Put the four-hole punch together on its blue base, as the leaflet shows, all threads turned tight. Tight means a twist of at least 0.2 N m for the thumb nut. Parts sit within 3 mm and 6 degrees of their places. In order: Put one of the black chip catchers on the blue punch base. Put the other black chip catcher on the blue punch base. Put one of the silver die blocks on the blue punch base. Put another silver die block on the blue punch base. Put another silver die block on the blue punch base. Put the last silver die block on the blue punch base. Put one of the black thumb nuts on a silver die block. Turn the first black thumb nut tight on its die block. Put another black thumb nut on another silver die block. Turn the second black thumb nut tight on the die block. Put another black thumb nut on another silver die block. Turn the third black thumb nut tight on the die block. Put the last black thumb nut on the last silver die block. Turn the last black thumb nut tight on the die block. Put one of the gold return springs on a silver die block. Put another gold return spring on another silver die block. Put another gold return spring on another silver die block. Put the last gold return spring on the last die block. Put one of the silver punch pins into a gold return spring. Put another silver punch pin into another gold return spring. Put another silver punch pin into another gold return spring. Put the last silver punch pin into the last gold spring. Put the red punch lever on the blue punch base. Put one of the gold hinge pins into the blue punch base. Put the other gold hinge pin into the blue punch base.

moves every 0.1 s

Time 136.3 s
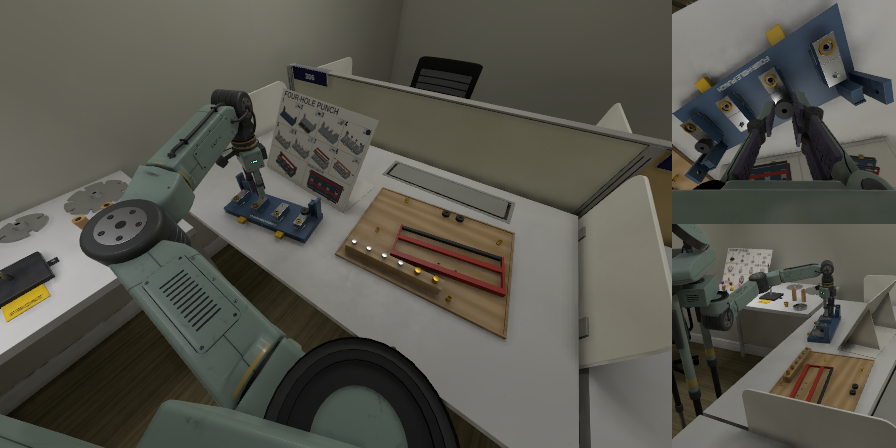C548 R437613385500600500444499583022e427564296 E512548

hold
R501500501
hold
hold
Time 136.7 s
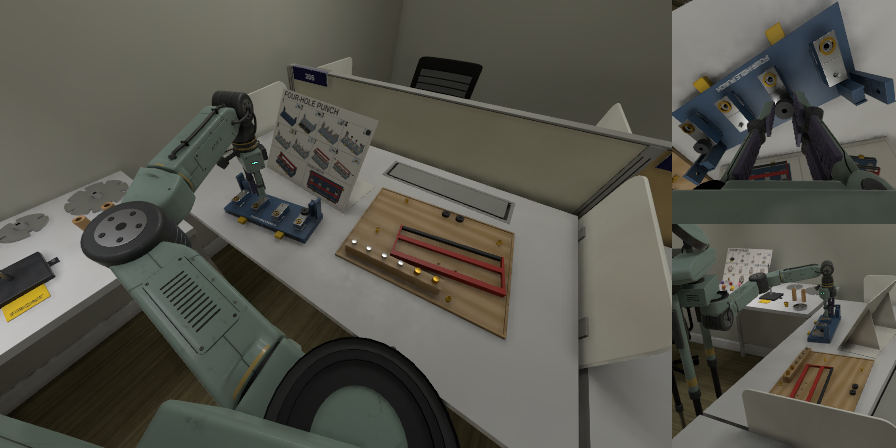C548 R437613385499600501444499583022e427565296 E512548

hold
R501503500499501500500
R501506501
R501507501
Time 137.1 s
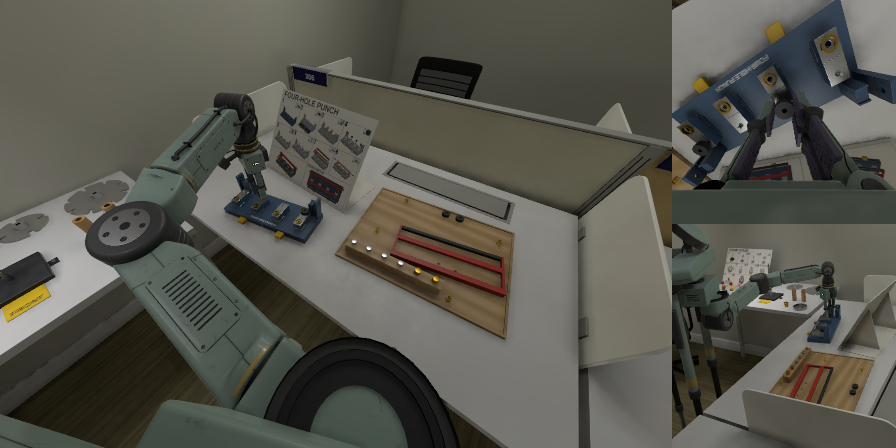C548 R438615385499600500444500583022e427565296 E512548

R500506500
R500505499
R500506500
hold
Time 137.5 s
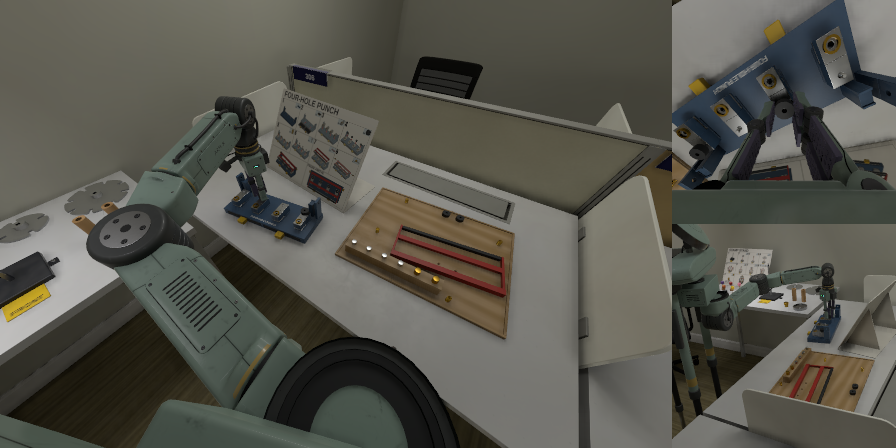C548 R438616385499600500444500583022e427566296 E512548

R501502501
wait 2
R501502501500513500500
R501502501500525500500
R501502501500532500500e500500500
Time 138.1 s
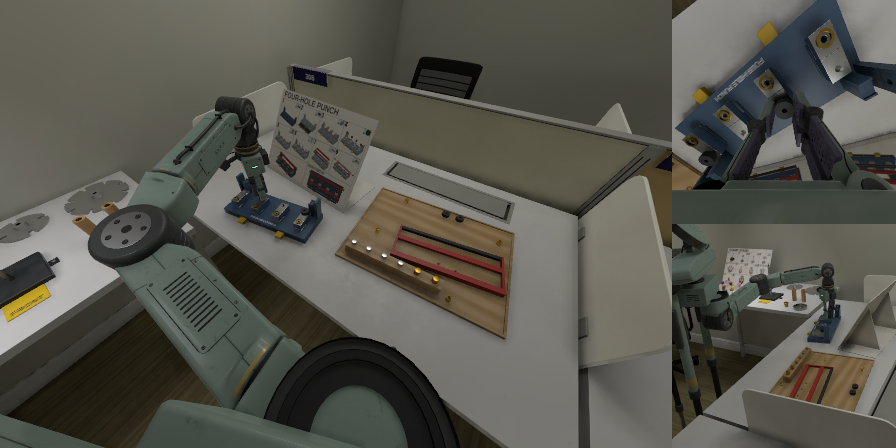C548 R438616385499600500459500591022e427567296 E512548

R501502501500532500516
R501502501500522500500
R501502501500509500500
hold
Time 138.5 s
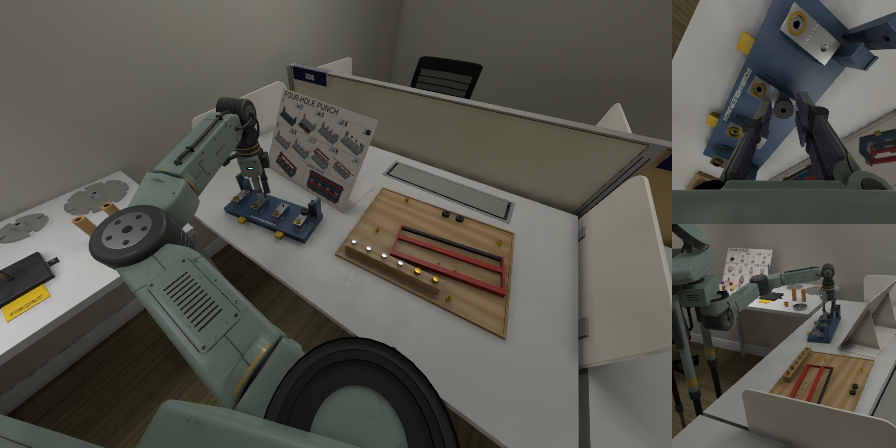C548 R438617385499600500488500599035e427567296 E512548

hold
hold
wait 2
R499500495
R500501492500500499500
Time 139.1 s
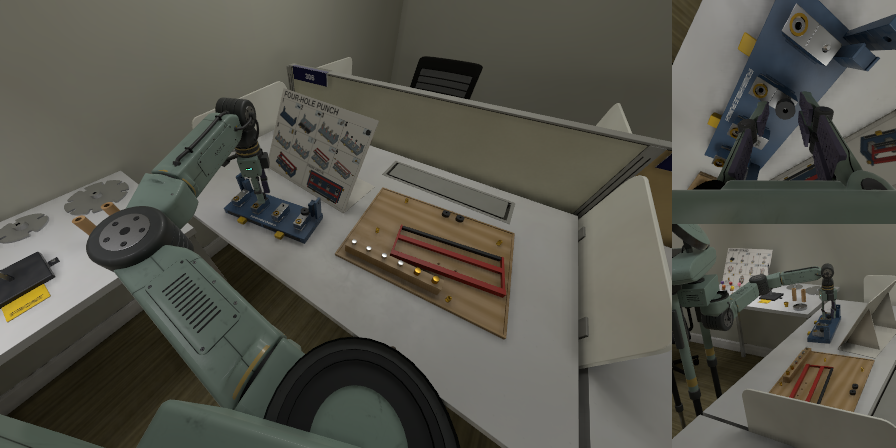C548 R438617384499600500488500599038e426567296 E512548

R511501494
R522500501
R519500505
R503500504e504498506
